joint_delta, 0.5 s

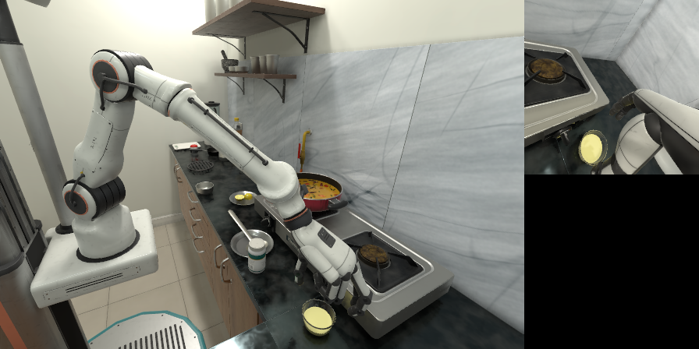R joints 42 23 104 -37 24 37, 538 -455 129, -1 1 -100, 51 -86 -1, 114, tips 21 -1 176, 33 134 178, 9 134 178, -14 57 94, -30 56 85. Torso joints 522. Camera 199 -756 611, 43 82 -39, 89 -46 2

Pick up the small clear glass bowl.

R499503506489492517495t500504501i500499500m500498500r500500499l500500500
